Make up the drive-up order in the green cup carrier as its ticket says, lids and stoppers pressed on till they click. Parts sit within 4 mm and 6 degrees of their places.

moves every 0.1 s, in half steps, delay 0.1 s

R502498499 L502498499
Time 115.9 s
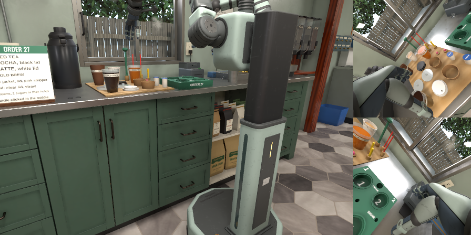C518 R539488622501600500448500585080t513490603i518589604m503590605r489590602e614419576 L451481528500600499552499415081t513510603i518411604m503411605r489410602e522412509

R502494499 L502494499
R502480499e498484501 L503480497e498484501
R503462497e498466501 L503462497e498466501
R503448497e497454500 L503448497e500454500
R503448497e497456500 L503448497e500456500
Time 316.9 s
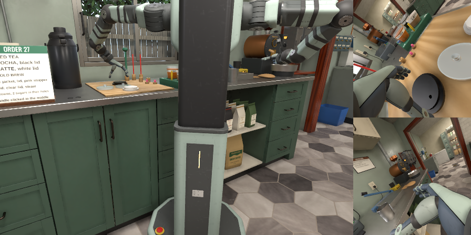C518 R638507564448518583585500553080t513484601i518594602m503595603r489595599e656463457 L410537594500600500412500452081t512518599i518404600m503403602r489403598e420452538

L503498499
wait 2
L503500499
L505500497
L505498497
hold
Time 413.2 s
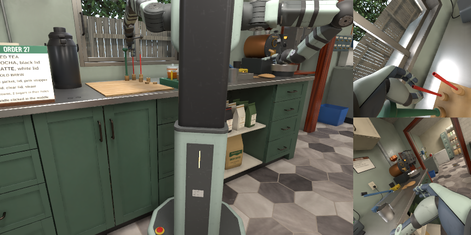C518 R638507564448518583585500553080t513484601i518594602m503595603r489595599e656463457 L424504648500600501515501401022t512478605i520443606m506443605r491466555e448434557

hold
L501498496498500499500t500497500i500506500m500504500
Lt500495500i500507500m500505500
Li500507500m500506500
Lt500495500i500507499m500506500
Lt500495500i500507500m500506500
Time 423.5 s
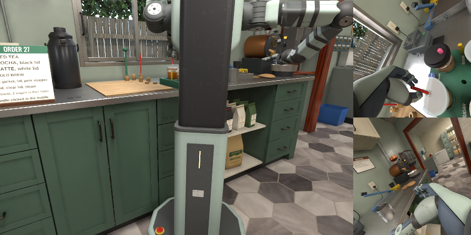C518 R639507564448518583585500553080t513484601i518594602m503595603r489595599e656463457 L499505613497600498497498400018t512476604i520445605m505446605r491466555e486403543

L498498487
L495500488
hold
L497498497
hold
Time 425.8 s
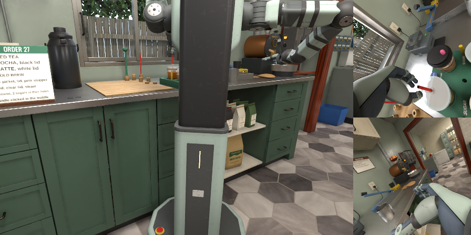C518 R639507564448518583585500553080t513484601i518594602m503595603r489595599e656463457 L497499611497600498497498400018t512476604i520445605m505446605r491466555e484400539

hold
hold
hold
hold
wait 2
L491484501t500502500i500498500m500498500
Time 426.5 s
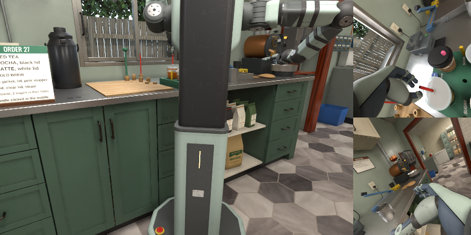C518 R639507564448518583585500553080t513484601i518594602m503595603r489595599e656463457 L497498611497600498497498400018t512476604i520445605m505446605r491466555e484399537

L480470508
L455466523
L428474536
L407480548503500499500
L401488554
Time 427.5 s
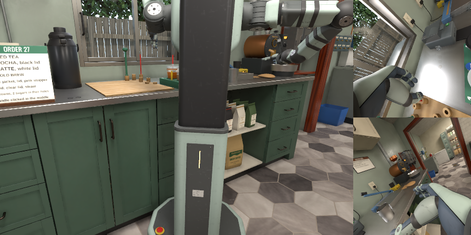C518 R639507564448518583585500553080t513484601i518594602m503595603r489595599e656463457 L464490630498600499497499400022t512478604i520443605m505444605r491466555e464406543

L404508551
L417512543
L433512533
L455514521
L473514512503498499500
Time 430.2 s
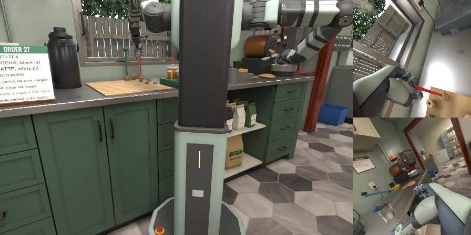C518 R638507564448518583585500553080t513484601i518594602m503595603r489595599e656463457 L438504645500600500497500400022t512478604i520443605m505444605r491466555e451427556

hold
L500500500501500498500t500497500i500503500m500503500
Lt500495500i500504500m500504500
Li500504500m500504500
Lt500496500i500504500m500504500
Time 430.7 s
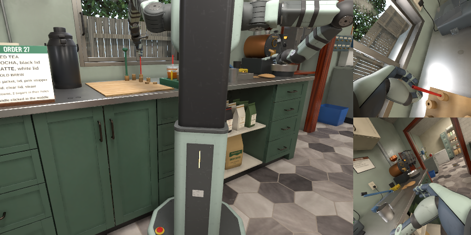C518 R638507564448518583585500553080t513484601i518594602m503595603r489595599e656463457 L438504645500600500497500400016t512475604i520446605m505446605r491466555e451428556

Lt500496500i500504500m500504500
Li500504500m500504500
Lt500496500i500505500m500505500
Lt500496500i500505500m500505500
Lt500496500i500505500m500505500
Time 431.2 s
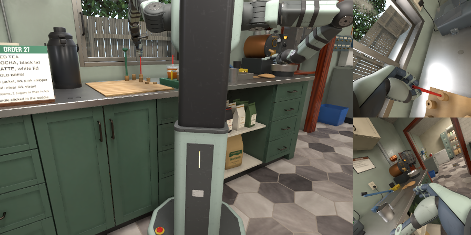C518 R638507564448518583585500553080t513484601i518594602m503595603r489595599e656463457 L438504645500600500497500400005t512470604i520452605m505452605r491466555e451428556

Lt500496500i500505500m500505500
Lt500498499i500501499m500501499
Lt501496498i499501499r500500498
hold
Lt501494498i499503499m500503499r500500497
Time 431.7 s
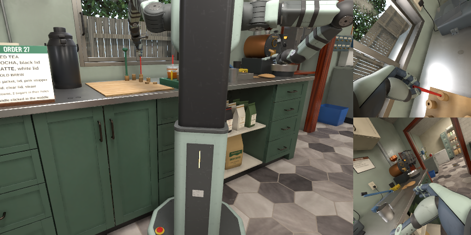C518 R638507564448518583585500553080t513484601i518594602m503595603r489595599e656463457 L438504645500600500497500400001t513468604i520454605m505455605r491466555e451428556

L499488497t500495499
L499468497
L501446496r500499498
L501432496
L509426492
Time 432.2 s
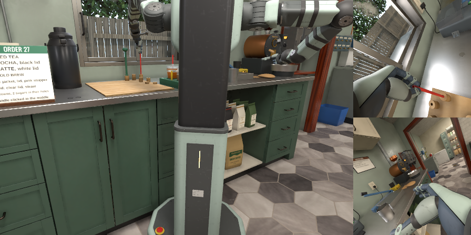C518 R638507564448518583585500553080t513484601i518594602m503595603r489595599e656463457 L438497645500600500497500400000t513468604i520454605m506456605r491465551e451425555

L523422488500502500500
L545426479500504500500
L569436470500508500500
L584446462500510500500
L591456458500512500500
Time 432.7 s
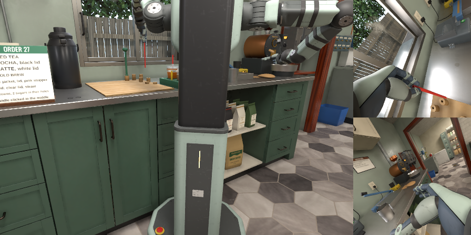C518 R638507564448518583585500553080t513484601i518594602m503595603r489595599e656463457 L449479641500600500493500400000t513468604i520454605m506456605r491465551e456413548

L594464457500512500500
L596472457500512500500
L597476460500512500500
L598478458500512500500
L596480457498512499500
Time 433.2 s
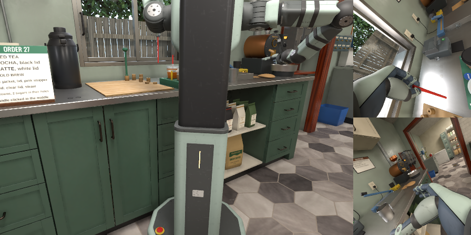C518 R639507564448518583585500553080t513484601i518594602m503595603r489595599e656463457 L474471630500600500483500402000t513468604i520454605m506456605r491465551e466401538

L596480455499512497500e531476470
L596482455501512498500e530480472
L598486456500512500500e534482473
L596488457500512500500e539486477
L598490458501512498500
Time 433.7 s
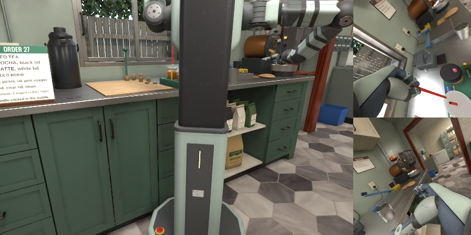C518 R639507564448518583585500553080t513484601i518594602m503595603r489595599e656463457 L500467619500600500472500404000t513468604i520454605m506456605r491465551e476395529

L598492456501512498500
L598492456500512500500
L596494455500512500500
L593496459498512499500
L584502462498512499500
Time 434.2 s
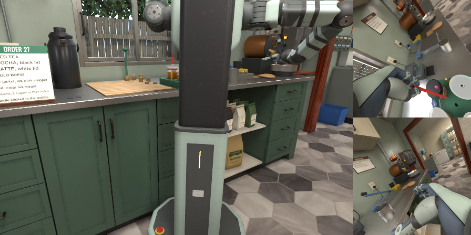C518 R639507564448518583585500553080t513484601i518594602m503595603r489595599e656463457 L526465608500600500462500407000t513468604i520454605m506456605r491465551e487392523

L569504468501510498500
L552506475501506498500
L533508481500504500500
L516508488
hold
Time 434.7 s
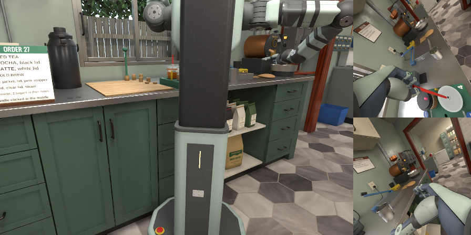C518 R639507564448518583585500553080t513484601i518594602m503595603r489595599e656463457 L541467602500600500456500410000t513468604i520454605m506456605r491465551e494393521

L499500497501500498500
hold
hold
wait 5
L494500498
hold
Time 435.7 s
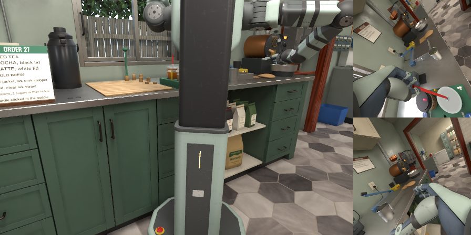C518 R639507564448518583585500553080t513484601i518594602m503595603r489595599e656463457 L542467602501600500456500410000t513468604i520454605m506456605r491465551e495393521

L494498498
hold
hold
hold
Lt499495499
hold
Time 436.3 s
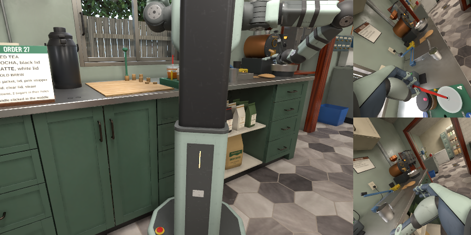C518 R639507564448518583585500553080t513484601i518594602m503595603r489595599e656463457 L542467602501600500456500410000t513468604i520454605m506456605r491465551e494393521

hold
L496510499502500501500
L494522498504500499500
L494526498
L496520499
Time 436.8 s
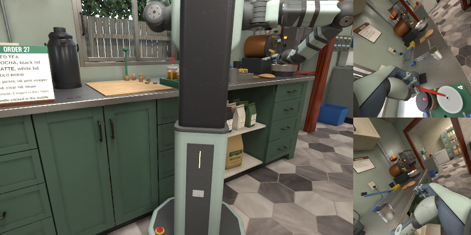C518 R639507564448518583585500553080t513484601i518594602m503595603r489595599e656463457 L541470602501600502456502410000t512468605i520454605m506455605r491465551e495393522

L497518497
L497516497
L497512497
hold
hold
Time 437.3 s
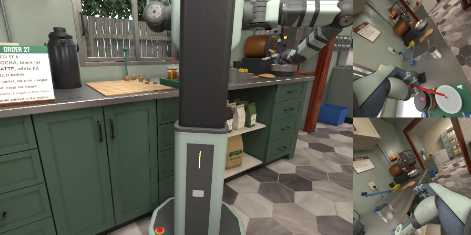C518 R639507564448518583585500553080t513484601i518594602m503595603r489595599e656463457 L541474602501600502456502410000t511467605i520455605m505458604r491465551e495394523

hold
L497486497
L497472497
L497464497
L497468497
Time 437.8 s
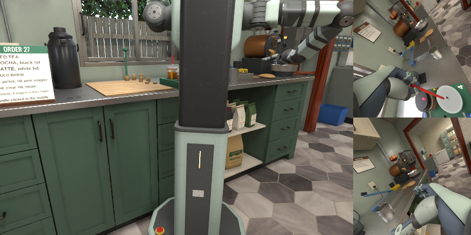C518 R639507564448518583585500553080t513484601i518594602m503595603r489595599e656463457 L541470602501600502456502410000t511467605i520454605m505458604r491465551e495393522

L497480497
hold
hold
hold
hold
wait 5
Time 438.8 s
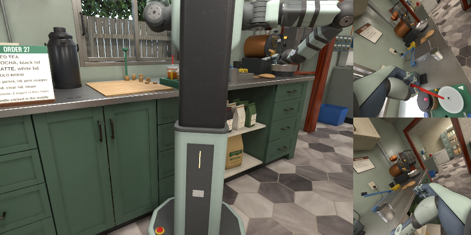C518 R639507564448518583585500553080t513484601i518594602m503595603r489595599e656463457 L541467602501600502456502410000t511467605i520454605m505458604r491465551e494392521

L496514501497500495500
L495528503494500492500
L496534501494500492500
L496528499
L497522497
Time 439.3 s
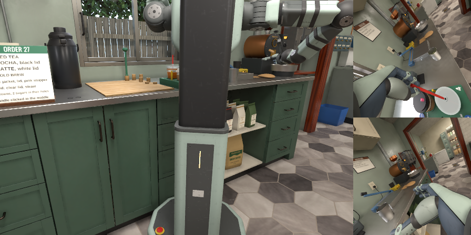C518 R639507564448518583585500553080t513484601i518594602m503595603r489595599e656463457 L541473602505600499456501410000t511467605i520454605m505458604r491465551e493393524

L497518497
L499512497
hold
hold
hold
L497516497
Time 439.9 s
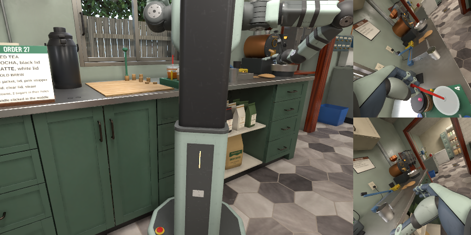C518 R639507564448518583585500553080t513484601i518594602m503595603r489595599e656463457 L541476602505600499456501410000t511467605i520454605m505458604r491465551e493394526

L497536497
L496552499
L496556499
L497560497498500499500
L499558497
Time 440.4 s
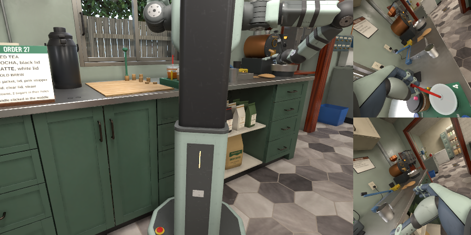C518 R639507564448518583585500553080t513484601i518594602m503595603r489595599e656463457 L541486602505600499456501410000t511467605i520454605m505458604r491465551e495397531

L498558499
L496556499
L496548499
L497538497
L499528497
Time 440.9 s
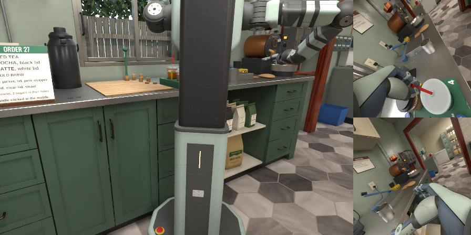C518 R639507564448518583585500553080t513484601i518594602m503595603r489595599e656463457 L541500602506600498456500410000t511467605i520454605m505458604r491465551e498402539

L499522497
L496512499
hold
hold
L499498497
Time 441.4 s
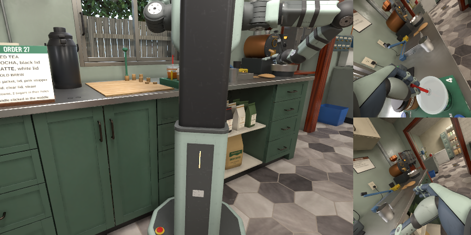C518 R639507564448518583585500553080t513484601i518594602m503595603r489595599e656463457 L541505602506600498456501410000t511467605i520454605m505458604r491465551e499405541

hold
hold
hold
hold
L498502499
L498506499
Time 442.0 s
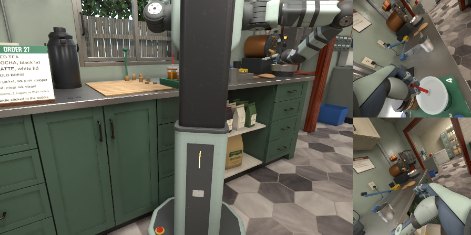C518 R639507564448518583585500553080t513484601i518594602m503595603r489595599e656463457 L541505602506600498456501410000t511467605i520454605m505458604r491465551e499405541

L498508499
L499506497
hold
hold
hold
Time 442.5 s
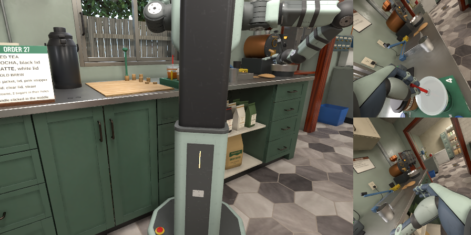C518 R639507564448518583585500553080t513484601i518594602m503595603r489595599e656463457 L541506602506600498456501410000t511467605i520455605m505458604r491465551e500405542

L496502499t502497499i500502500m500499501
L496500499500500500500t502502499i500498500m500494501r500501502
Lt501507500i500493500m500489501r500501504
Lt501509500i500492500m500488501
Li500492500m500490501r500500503
Li500496500m500496500
Lm500499500
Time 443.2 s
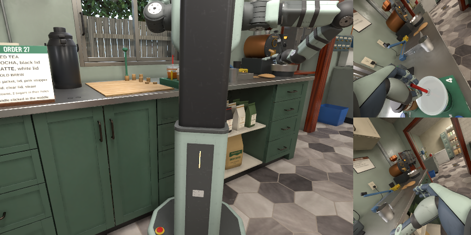C518 R639507564448518583585500553080t513484601i518594602m503595603r489595599e656463457 L541507602506600498456501410015t513474604i520447606m505446605r491466555e500406542

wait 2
L499498497
L499494497t500502500i500498500m500498500
L499476497t500506500i500495500m500495500
L497458497t500509500i500491500m500492500
L492448498t500511500i500489500m500490500
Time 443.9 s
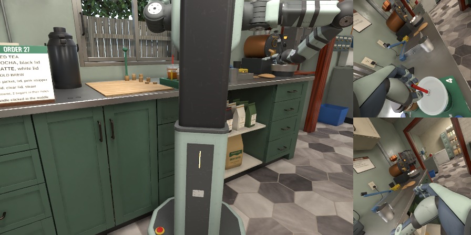C518 R639507564448518583585500553080t513484601i518594602m503595603r489595599e656463457 L541505602506600498456501410021t513478604i520444605m505443605r491466555e500405541

L483448501500498500500t500511500i500489500m500489500
L456454511500492500500t500509500i500491500m500491500
L429460519500486500500t500506500m500494500
L406468524500482500500
L397472528500480500500
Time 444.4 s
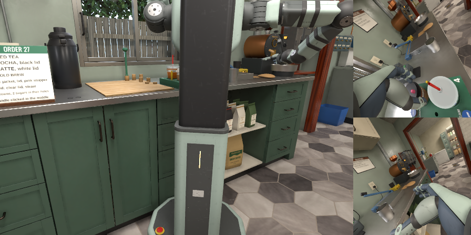C518 R639507564448518583585500553080t513484601i518594602m503595603r489595599e656463457 L533493605505600499461501408049t513491604i520429606m505430605r491466555e493399535

L392478528501480503500
L392480528501480503500
L392482528499480502500
L392484528499480502500
L392486528499480502500
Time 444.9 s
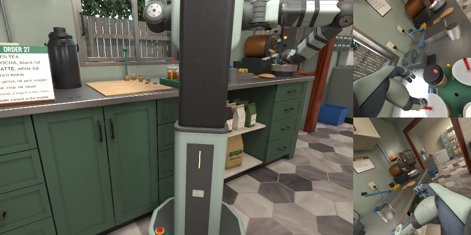C518 R639507564448518583585500553080t513484601i518594602m503595603r489595599e656463457 L506487613505600500478501402052t513493604i520428605m505428605r491466555e480397533

L392488528502480501500
L392488530502478501500
L392490528499478502500
L392490528499480502500
L392490528499480502500
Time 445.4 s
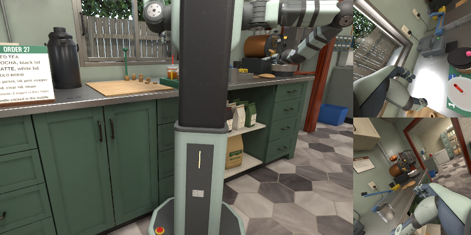C518 R639507564448518583585500553080t513484601i518594602m503595603r489595599e656463457 L479484621503600501497501400052t513493604i520428605m505428605r491466555e470398534

L392492530499480502500
L392494530499480502500
L392494528501480503500
L392494528501478503500
L392494528499478502500
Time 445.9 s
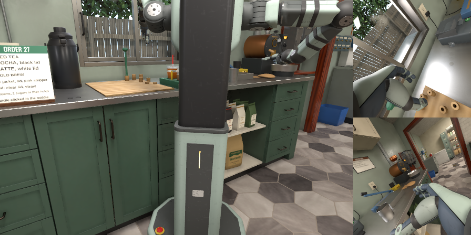C518 R639507564448518583585500553080t513484601i518594602m503595603r489595599e656463457 L451482629502600500514500401052t513493604i520428605m505428605r491466555e461404539

L392496528499480502500
L395498527500480500500
L399502526502480501500
L413504522501484503500
L429504519499486502500
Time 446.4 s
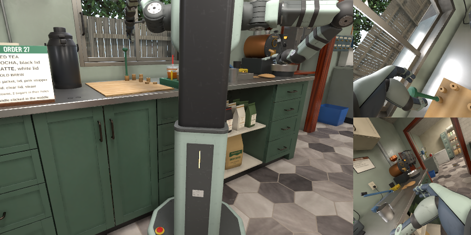C518 R638507564448518583585500553080t513484601i518594602m503595603r489595599e656463457 L424481637501600500533500405052t513493604i520428605m505428605r491466555e453414547

L450506511500490500500
L468508507500494500500
L487506502
L496502499
L501498496502500501500
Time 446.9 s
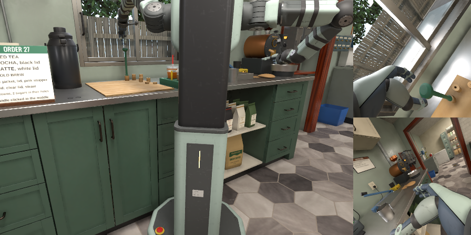C518 R638507564448518583585500553080t513484601i518594602m503595603r489595599e656463457 L412483641500600500540500408052t513493604i520428605m505428605r491466555e449422551

hold
hold
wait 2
L501500498
L503500499
hold
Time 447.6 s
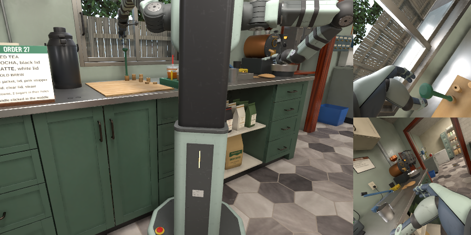C518 R638507564448518583585500553080t513484601i518594602m503595603r489595599e656463457 L412484641500600500540500408052t513493604i520428605m505428605r491466555e449422551

hold
hold
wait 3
L499520497
L499540497
L499548497
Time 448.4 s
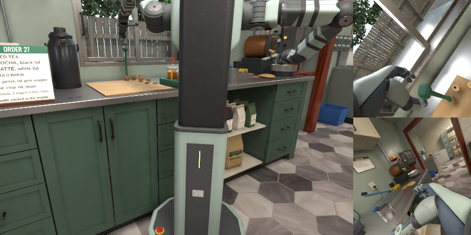C518 R638507564448518583585500553080t513484601i518594602m503595603r489595599e656463457 L412486641500600500540500408052t513493604i520428605m505428605r491466555e449422552

L498538499
L499520497
L501504498500498500500
L501498496
hold
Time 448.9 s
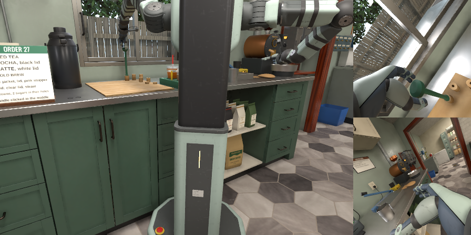C518 R638507564448518583585500553080t513484601i518594602m503595603r489595599e656463457 L412493641500600500540500409052t513493604i520428605m505428605r491466555e448425553

Lt500497500i500501500m500502500
L499500497499502502500t500494500i500505500m500505500
hold
Lt500495500i500505500m500505500
Lt500496500i500505500m500505500
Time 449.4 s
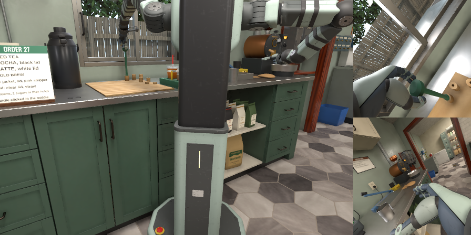C518 R638507564448518583585500553080t513484601i518594602m503595603r489595599e656463457 L412493641499600500540500408043t513488604i520433606m505433605r491466555e449425553

Lt500496500i500505500m500505500
Lt500496500i500506500m500505500
Lt500496500i500506500m500505500
Lt500501500i500501500m500505500
Lt500490499i499505499m500504499r500500499
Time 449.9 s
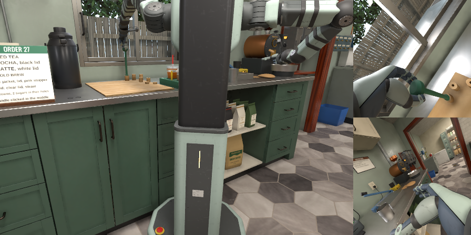C518 R638507564448518583585500553080t513484601i518594602m503595603r489595599e656463457 L412493641499600500540500408033t513485605i521439606m505439606r491466555e449425553

Lt501479495i498509498m500508497r500500497
Lt503470490i498513496m499511495
Lt503472491i498514496m499512495
L499496497t503471491i498516496m500514495r500500498
L499480497t502473491m500515495r500500498
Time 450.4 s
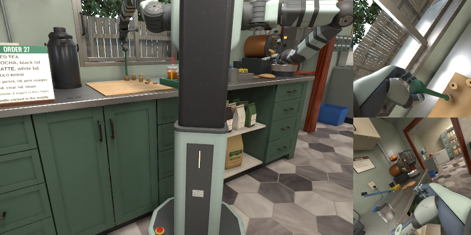C518 R638507564448518583585500553080t513484601i518594602m503595603r489595599e656463457 L412493641499600500540500408030t513482604i520439605m504439605r491466552e449425553

L499462497r500500498
L501448496501500498500
L501444496t502472490m500514495r500499498
L501454498
L501468498
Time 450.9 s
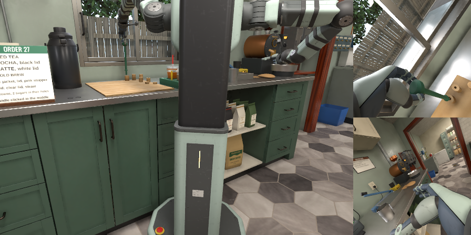C518 R638507564448518583585500553080t513484601i518594602m503595603r489595599e656463457 L412482641500600500540500408030t513482604i520440606m505440605r491465550e449422552

L499484497r500499498
L499492497
hold
hold
L516484497
L534466498500504500500
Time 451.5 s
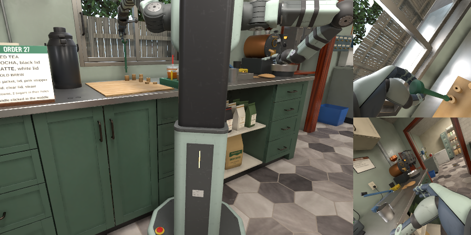C518 R638507564448518583585500553080t513484601i518594602m503595603r489595599e656463457 L412480641500600500540500408030t513482604i520440606m505440605r491464547e450421551

L561450499500510500500
L581444497500512500500
L594442495500514500500
L599446492500514500500
L600450488500516500500
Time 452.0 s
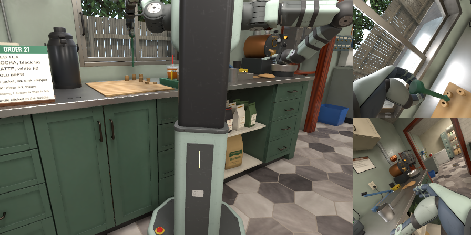C518 R638507564448518583585500553080t513484601i518594602m503595603r489595599e656463457 L428468641500600500532500405030t513482604i520440606m505440605r491464547e457412547

L599452486500516500500
L600456482501516498500
L602460478501516498500
L603462474500516500500
L602464472500516500500
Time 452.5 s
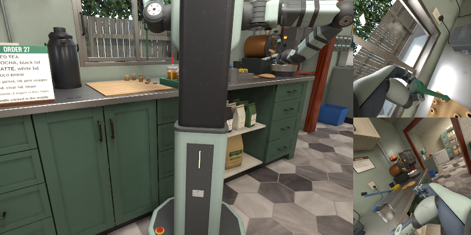C518 R638507564448518583585500553080t513484601i518594602m503595603r489595599e656463457 L455457637500600500519500402030t513482604i520440606m505440605r491464547e468402540

L601470467500516500500
L600474463500518500500
L601480459501518498500
L600488457501518498500
L598498452500516500500
